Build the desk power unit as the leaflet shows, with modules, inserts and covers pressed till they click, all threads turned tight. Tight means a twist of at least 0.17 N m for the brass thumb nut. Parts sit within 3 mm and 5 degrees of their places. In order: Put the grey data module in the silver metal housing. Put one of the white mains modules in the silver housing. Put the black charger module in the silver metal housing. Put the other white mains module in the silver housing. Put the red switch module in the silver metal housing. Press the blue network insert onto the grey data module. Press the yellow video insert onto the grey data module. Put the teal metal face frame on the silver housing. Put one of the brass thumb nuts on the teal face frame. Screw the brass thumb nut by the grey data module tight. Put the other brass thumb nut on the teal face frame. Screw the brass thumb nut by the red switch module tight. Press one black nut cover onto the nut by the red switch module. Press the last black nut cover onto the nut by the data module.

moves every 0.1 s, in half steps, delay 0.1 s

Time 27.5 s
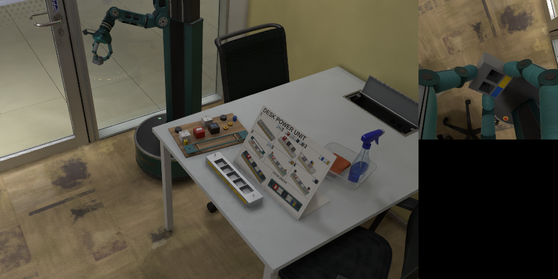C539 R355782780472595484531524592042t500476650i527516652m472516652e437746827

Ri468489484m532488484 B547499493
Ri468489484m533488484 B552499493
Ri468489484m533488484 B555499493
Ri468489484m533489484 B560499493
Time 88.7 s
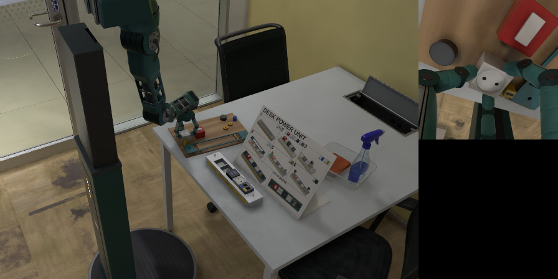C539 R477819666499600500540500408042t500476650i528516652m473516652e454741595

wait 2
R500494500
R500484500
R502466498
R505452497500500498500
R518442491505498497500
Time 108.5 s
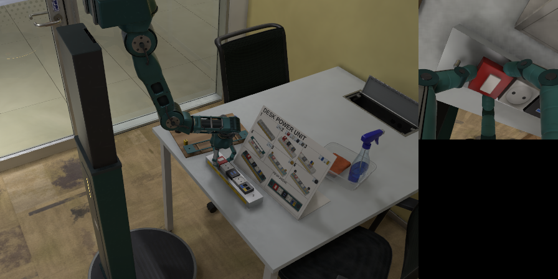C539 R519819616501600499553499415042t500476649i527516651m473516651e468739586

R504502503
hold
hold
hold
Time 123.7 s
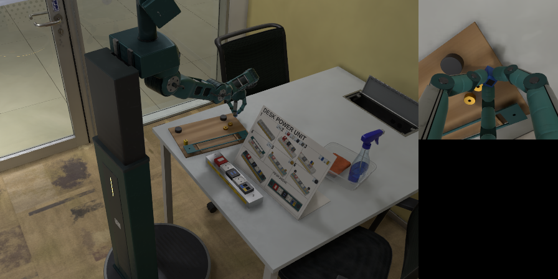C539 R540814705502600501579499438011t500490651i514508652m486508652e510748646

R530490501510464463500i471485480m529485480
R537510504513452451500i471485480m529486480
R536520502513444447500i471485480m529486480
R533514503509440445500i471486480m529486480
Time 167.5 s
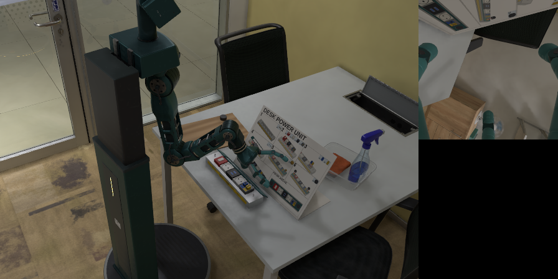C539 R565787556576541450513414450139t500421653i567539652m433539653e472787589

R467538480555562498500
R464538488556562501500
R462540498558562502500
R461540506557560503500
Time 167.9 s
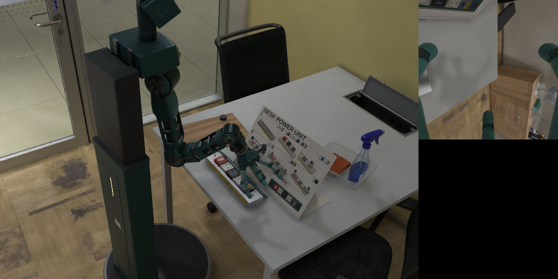C539 R557796552551563442482442421139t500421653i567539652m433539653e473787588

R462538515556560505500
R461536523557560508500
R461532532558560510500
R463526539559558513500
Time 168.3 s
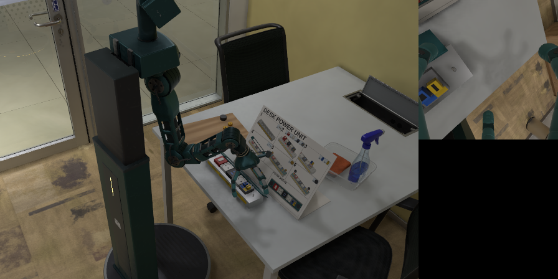C539 R548804556525587457447475419139t500421653i567539652m433539653e474787587

R467520545557556514500
R472514549554552515500
R479506541544540513500
R486500529530528510500
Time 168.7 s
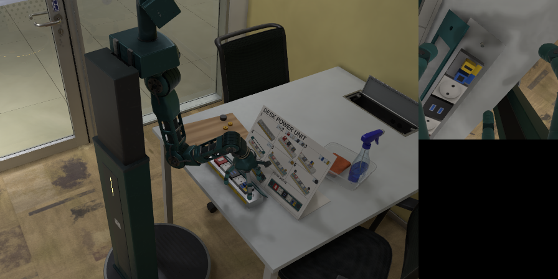C539 R541808567504599490420497440139t500421653i567539652m433539653e475787586

R492500514515516506500
R498500506
hold
hold
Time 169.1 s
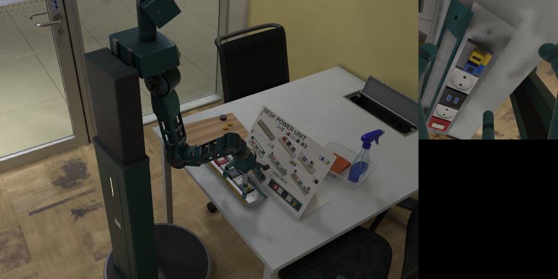C539 R539808570499600500415499448139t500421653i567539652m433539653e475787585

R497508501
R494520504
R491532507501500498500
R491538507
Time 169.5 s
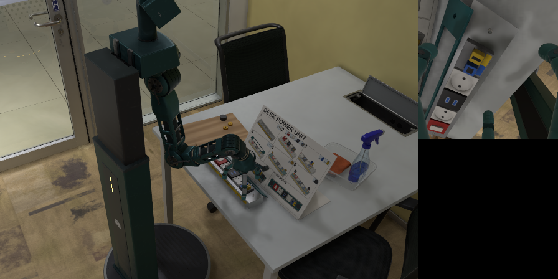C539 R539811571500600499415499448139t500421653i567539652m433539653e473787586

R493542506
R497542503
R499540502
R500536500
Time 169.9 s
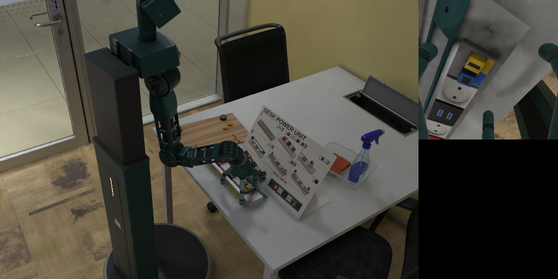C539 R537820572500600500415500448139t500421653i567539652m433539653e468788589

R501530498
R501524498
R505516493
R507508488
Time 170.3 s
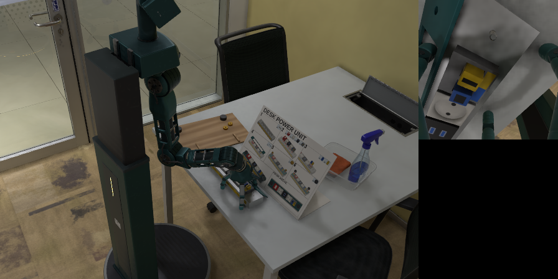C539 R538826571500600500415500448139t500421653i567539652m433539653e466788589

R513502479
R517502474
R522500468
R524500462
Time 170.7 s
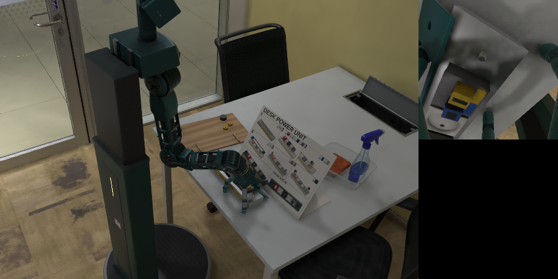C539 R541827567500600500415500448139t500421653i567539652m433539653e469788588

R525498458
R526498457t500500499
R526500457
R526500457500500500500
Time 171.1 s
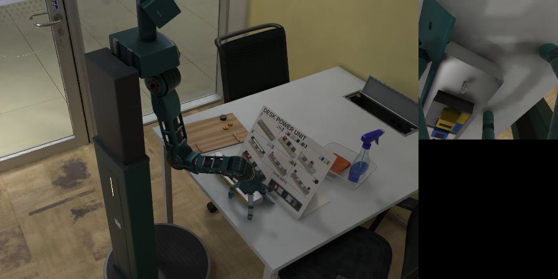C539 R546827558500600500415500448139t500422652i567539652m433539653e476786583

R526500457
R526500457
R526500457500504500500
R526498457500506500500
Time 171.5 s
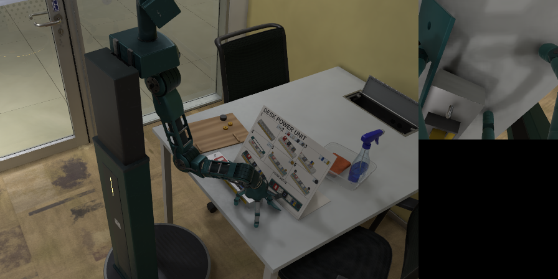C539 R552827549500600500415500448139t500421652i567539652m433539653e483784577

R526498457500508500500
R528500457498510499500t500500501
R526500457498510499500
R526500457500512500500
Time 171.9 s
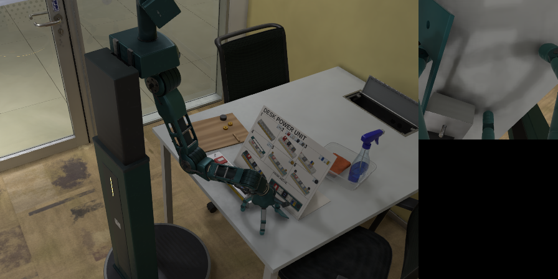C539 R557827539500600500412500453139t500421652i567539652m433539653e489781571

R527498459500514500500
R527498459498518499500
R530500458498526499500
R531500461501534498500
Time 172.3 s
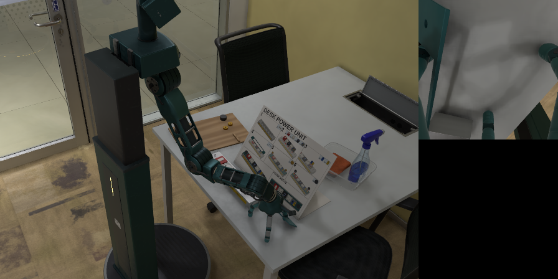C539 R563827531500600500407500464139t500422653i567539652m433539653e495776565

R531500461501536498500
R530500463498534499500
R530500463498530499500
R529500464498528499500
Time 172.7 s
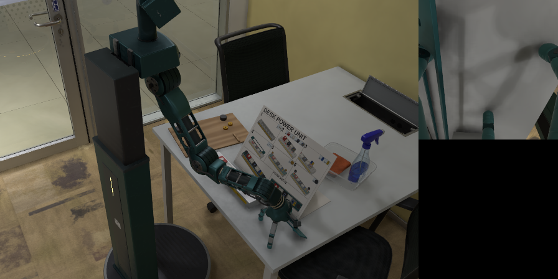C539 R570827522500600500401500488139t500422653i567539652m433539653e500772561

R528498464498524499500
R526498467500520500500
R522500468500516500500
R517500468498510499500
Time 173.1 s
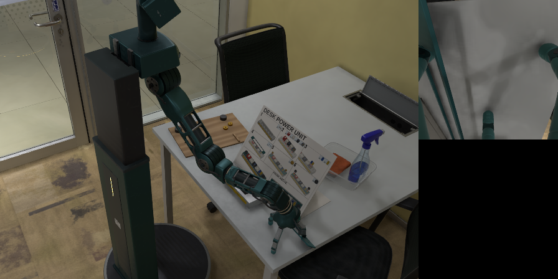C539 R576827515500600501400500505139t500422653i567539652m433539653e506767557

R515500469498506499500
R514500471500506500500
R514500471
R513498473499504497500
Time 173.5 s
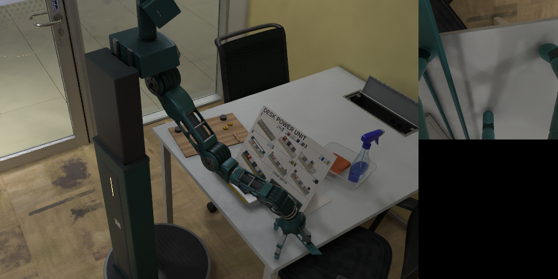C539 R579827508499600500401499511139t500422653i567539652m433539653e510760552

R508498480
R506500485500502500500
hold
hold
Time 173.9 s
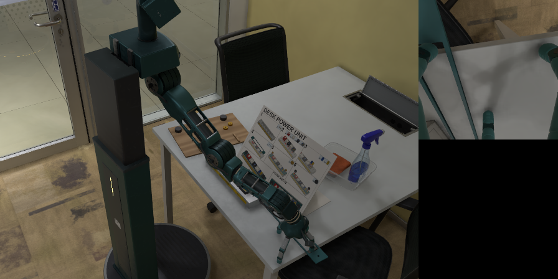C539 R581827504500600500401500512139t500422653i567539652m433539653e514753548

hold
hold
R493500508500494500500
R487500516500486500500
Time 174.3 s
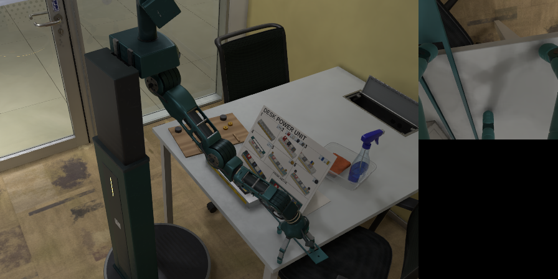C539 R581827504500600500401500512139t500422653i567539652m433539653e514752547

R475500529500476500500
R468500537498468499500
R464502542500460500500
R465500538500456500500
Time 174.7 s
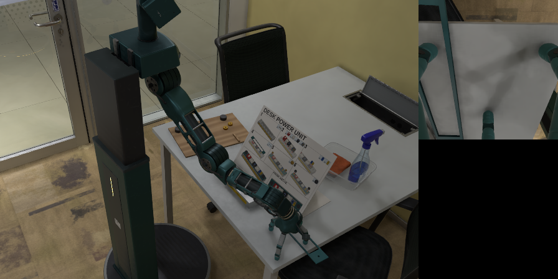C539 R575827511500600499400500492139t500422653i567539652m433539653e508761552

R467500530500454500500
R469502524502458501500
R474500511502470501500
R476500501502480501500
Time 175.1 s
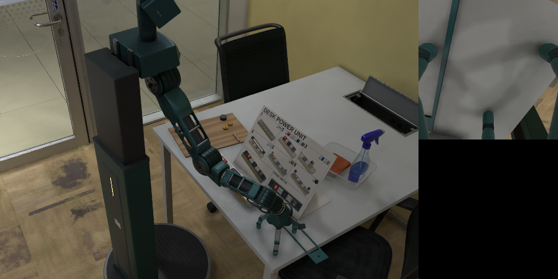C539 R568827517501600499408501462139t500422653i567539652m433539653e503767554

R477500493
R476500490
R477500488500502500500
R477502488499504502500
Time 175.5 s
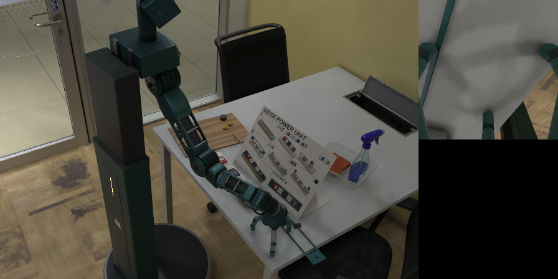C539 R564827515501600500410501456140t500421653i567539652m433539653e500768554

R477500488
R475500488500504500500t500502499
R477502487
R478500489500502500500t500501500
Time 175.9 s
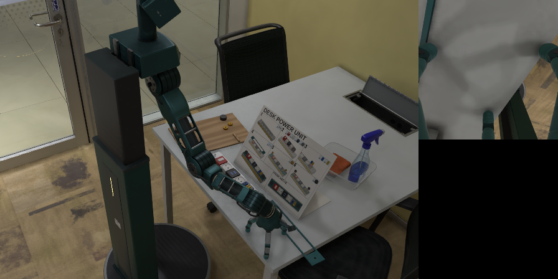C539 R558827513501600500409501459139t500422652i567539652m433539653e497770554

R482494491499504502500t500499500
R486488497499508502500
R493474506500512500500
R498460514500518500500
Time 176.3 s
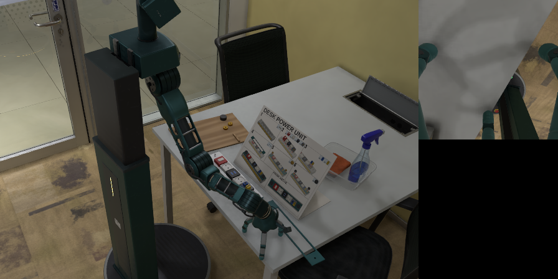C539 R555825511501600499407500463139t500422652i567539652m433539653e495771554

R500444522500526500500
R500434526502532501500
R499442523502530501500
R500458515500522500500
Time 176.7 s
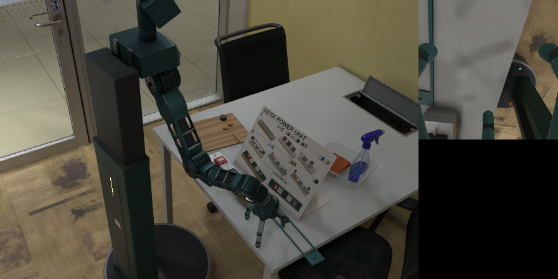C539 R555813516501600500402501482139t500422652i567539652m433539653e493774558

R501480509
hold
R500500500
R500500500500502500500
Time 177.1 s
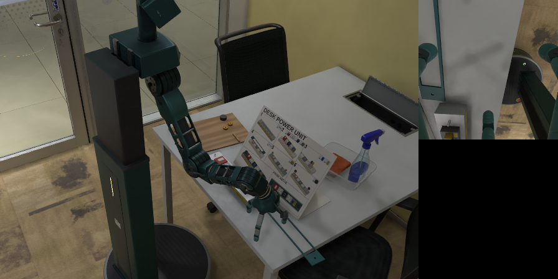C539 R555809517501600500401501488139t500422652i567539652m433539653e493775559

hold
hold
R508506501499492502500
R519516501499486502500
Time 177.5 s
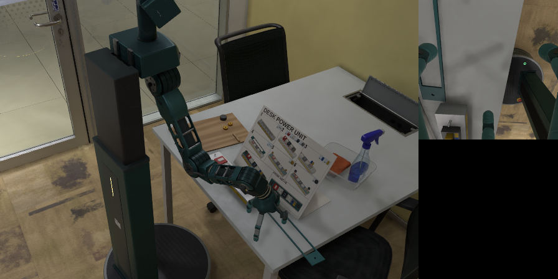C539 R555809517501600499401501489139t500422652i567539652m433539653e493775559

R530526501500478504500
R538534502500472504500
R538538502499472504500
R532540502499476504500
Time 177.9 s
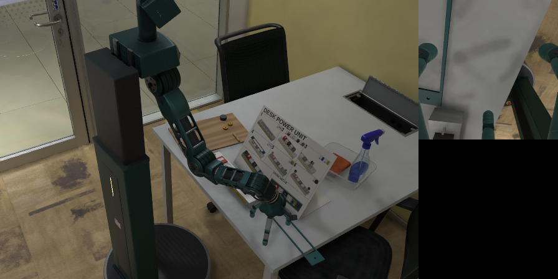C539 R562815518498600499404497472139t500422652i567539652m433539653e498772557

R519538501499484502500
R508534501
R502526501
R500518500
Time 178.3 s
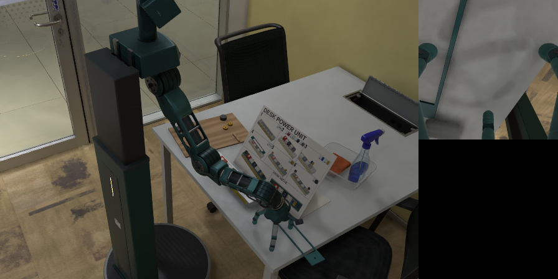C539 R565823518496600499407496463139t500422652i567539652m433539653e502769556

R500508500
hold
hold
R500502500
R500506500
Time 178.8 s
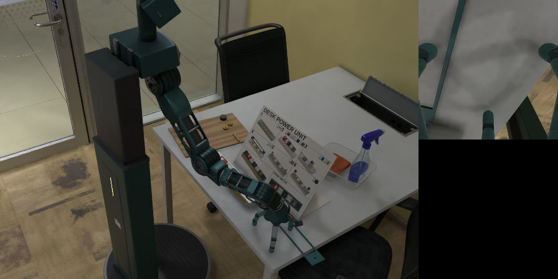C539 R565825518496600498407496463139t500422652i567539652m433539653e502769556

R500508500
R500508500
R500508500
R500508500
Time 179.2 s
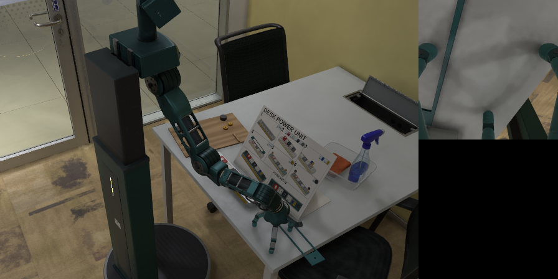C539 R565827518496600498407496463139t500422652i567539652m433539653e502769556

R500508500
R498510499
R500500500
Rt500500501
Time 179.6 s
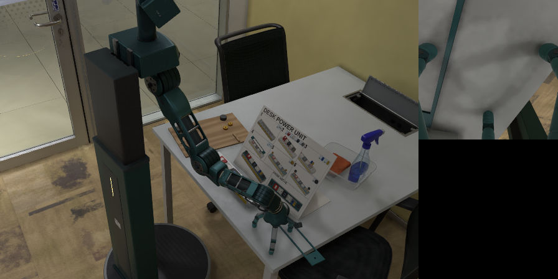C539 R565827518497600499407497463139t500421652i567539652m433539653e501769556

Rt500501501
hold
hold
hold
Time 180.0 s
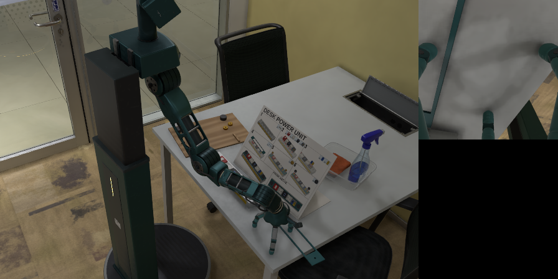C539 R565827518497600499407497463139t500421653i567539652m433539653e501769556

R498502499
R491502496
R484502491
R483502489
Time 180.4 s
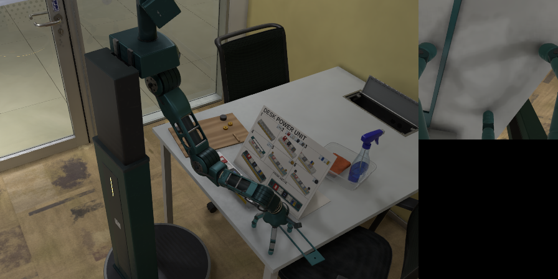C539 R564827517497600499407497463140t500420652i567539652m433539653e501769556

R483502489t500502500
R483502489
R483502489t500503500
R483502489t500503501
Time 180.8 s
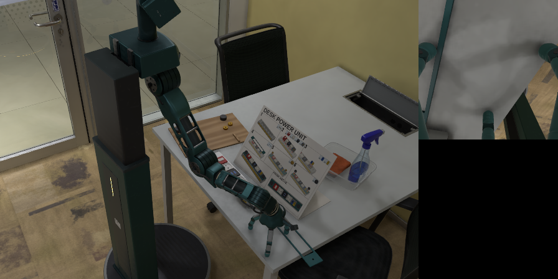C539 R561827515497600499407497463140t500420652i567539652m433539653e499770555

R483502489
R483502489t500503501
R483500489t500504501
R483500489
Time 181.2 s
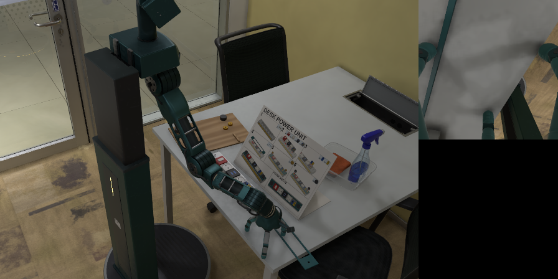C539 R557827513497600499407497463140t500420652i567539652m433539653e497770555

R485502490t500504501
hold
hold
R498502499t500503501
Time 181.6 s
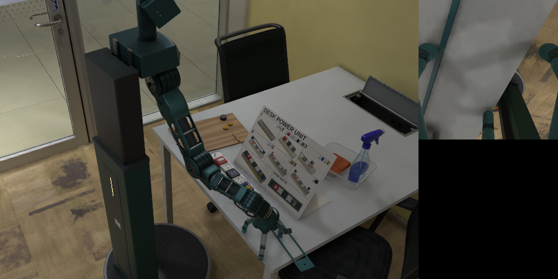C539 R555827511497600499407497463139t500422652i567539652m433539653e496771554

hold
R502498501500500500500
R502494501
R504486501499502502500t500502501
R509468504499508502500
R516448509499516502500t500498499
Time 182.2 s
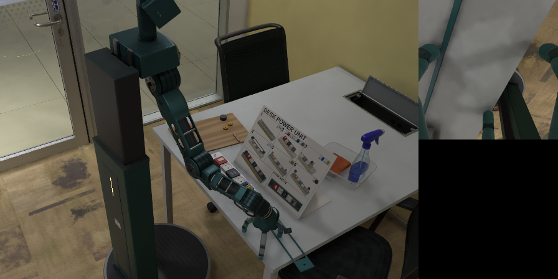C539 R555826511497600499407497464137t500424653i567539652m433539653e496771554

R521430513499528502500
R524422516500536500500
R523432513500532500500t500499500
R517452511500522500500
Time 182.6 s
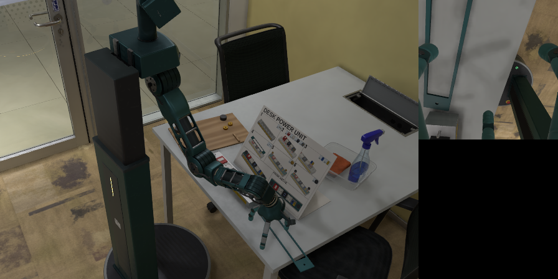C539 R559812513496600499402496481139t500422652i567539652m433539653e498770555

R509478506500512500500
hold
R500500500
hold
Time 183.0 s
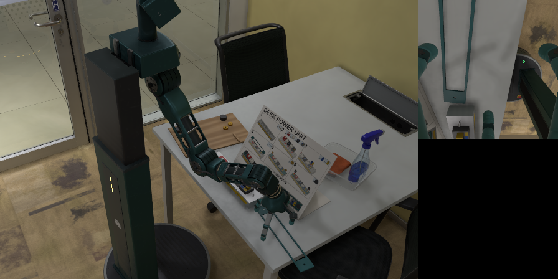C539 R561806515496600499400496492139t500422653i567539652m433539653e500770556

hold
Rt500499500i501501500m498501499
Rt500497500i503502500m497502499
Rt500495500i505503500m495503500
Rt500495500
Rm497502500
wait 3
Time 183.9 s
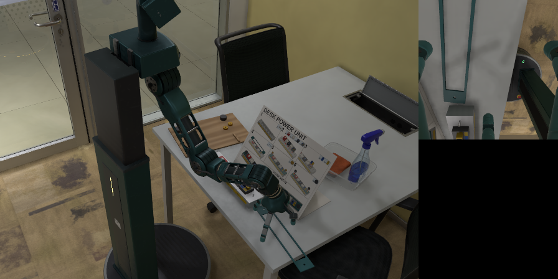C539 R561806515496600499400496492148t500415652i573542652m427542652e500770556

R501502487489490500500t500504500i496498500m503498500
R502502473476478501500t500508500i495497500m507496500
R506500457460464503500t500505500i495497500
R511496446448454507500t500505500i494497500m505497500
